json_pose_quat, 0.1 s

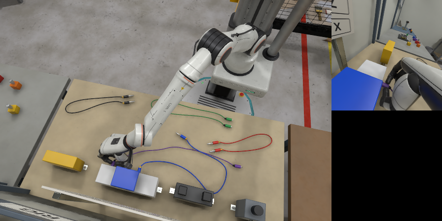R 774 -409 858, 32 2 -95, 7 -100 0, 4, tips 25 49 154, 25 83 157, 9 64 89, -14 61 79, -32 60 72. Base. Camera 876 -102 1875, -40 -16 -90, -35 94 -1
{"arm": {"position": [0.774, -0.409, 0.858], "rotation": [0.003, -0.986, -0.036, -0.162], "gripper": 0.004, "thumb": [0.025, 0.049, 0.154], "index": [0.025, 0.083, 0.157], "middle": [0.009, 0.064, 0.089], "ring": [-0.014, 0.061, 0.079], "little": [-0.032, 0.060, 0.072]}, "base": [0.000, 0.000, 0.000]}

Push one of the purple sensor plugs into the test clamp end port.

{"arm": {"position": [0.772, -0.408, 0.859], "gripper": 0.014, "thumb": [0.025, 0.041, 0.154], "index": [0.024, 0.093, 0.155], "middle": [0.009, 0.062, 0.098], "ring": [-0.014, 0.059, 0.085], "little": [-0.031, 0.057, 0.076]}}
